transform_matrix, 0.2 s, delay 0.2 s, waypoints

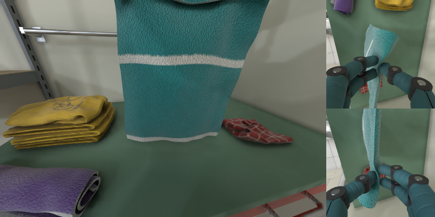R 421 -107 1191, 28 4 -96, 94 17 28, 1, tips 0 -13 146, 12 5 146, -12 5 146. L 403 27 1193, 28 3 -96, 95 14 28, 1, tips 0 7 145, 12 -11 146, -12 -11 146. Base. Head 0 24. Camera 201 0 1071, 91 0 -41, 0 -100 0
right matrix: -0.172 0.945 0.279 0.421 0.985 0.168 0.039 -0.107 -0.010 0.282 -0.960 1.191; gripper: 0.001; thumb: 0.000 -0.013 0.146; index: 0.012 0.005 0.146; middle: -0.012 0.005 0.146
left matrix: -0.140 0.949 0.283 0.403 0.990 0.138 0.026 0.027 -0.014 0.284 -0.959 1.193; gripper: 0.001; thumb: 0.000 0.007 0.145; index: 0.012 -0.011 0.146; middle: -0.012 -0.011 0.146
base: 0.000 0.000 0.000
head: -0.001 0.418

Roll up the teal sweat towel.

right matrix: -0.163 0.946 0.280 0.413 0.987 0.160 0.033 -0.110 -0.014 0.282 -0.959 1.195; gripper: 0.000; thumb: 0.000 -0.002 0.141; index: 0.012 -0.004 0.143; middle: -0.012 -0.002 0.143
left matrix: -0.146 0.945 0.291 0.395 0.989 0.143 0.033 0.028 -0.010 0.293 -0.956 1.196; gripper: 0.000; thumb: 0.000 -0.002 0.141; index: 0.012 -0.005 0.144; middle: -0.012 -0.003 0.143
base: 0.000 0.001 0.000
